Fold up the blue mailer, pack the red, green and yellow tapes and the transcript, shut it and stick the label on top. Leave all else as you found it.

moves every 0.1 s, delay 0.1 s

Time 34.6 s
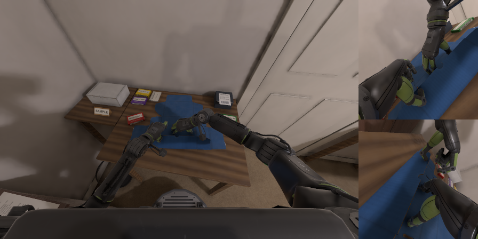C552 R506654348499598519400498501095t512491624i518602625m503601625r488602622l472599605e584596291 L480642340516591537464541416030t516484607i516422609m506456574r490460566l478461560e422622240 E500552

L500494489t499502501
L500490477
L500490469
L500496466e493496470
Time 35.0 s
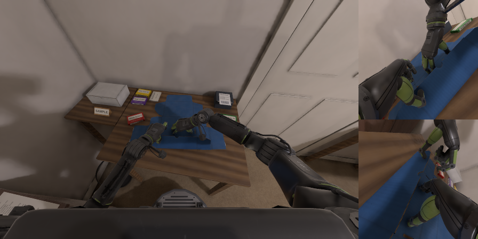C552 R506654348499598519400498501095t512491624i518602625m503601625r488602622l472599605e584596291 L480640336516591537464541416032t515486608i516422609m506456574r490460566l478461560e422622236 E500552

L501504465
L490504471499502500500t499506509i499492511
L469497481497505501500t500507510
L461498492497507501500t500505508
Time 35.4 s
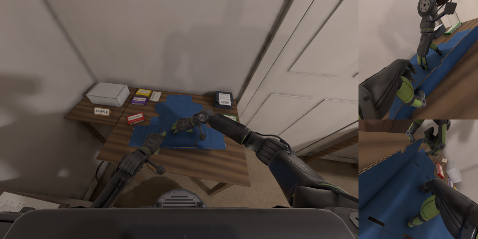C552 R506654348499598519400498501095t512491624i518602625m503601625r488602622l472599605e584596291 L478640322516592537463540416035t515488611i515419612m506456574r490460566l478461560e417619223 E500552

L466508500497507501500
L474517506497505501500
L479521509497505502500
L486518507
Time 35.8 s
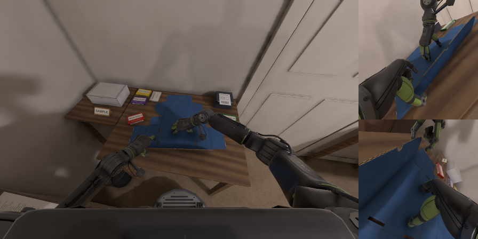C552 R507654348499598519400498501095t512491624i518602625m503601625r488602622l472599605e585596291 L464643320518593532454536419042t515493619i515414620m506456574r490460566l478461560e398608226 E500552

L493509504
hold
hold
hold
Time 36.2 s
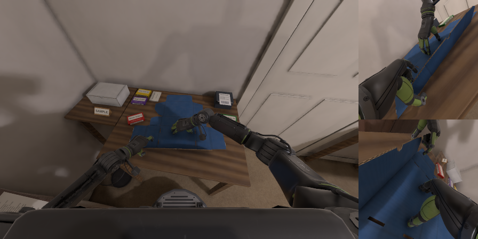C552 R507654348499598519400498501095t512491624i518602625m503600625r488602622l472599605e585596291 L460648322517594530452534419042t515493619i515414620m506456574r490460566l478461560e393605228 E500552

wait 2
L502499499
L502499499500501500500
hold
L500500501500500500500
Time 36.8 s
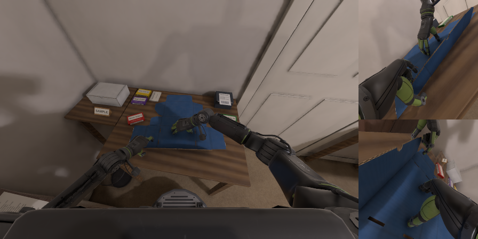C552 R507654348499598519400498501095t512491624i518602625m503600625r488602622l472599605e585596291 L460648321518594530451534420042t515493619i515414620m506456574r490460566l478461560e393605228 E500552

hold
L501500503
L500501514500501500500
L499501525500502500500
L499499528
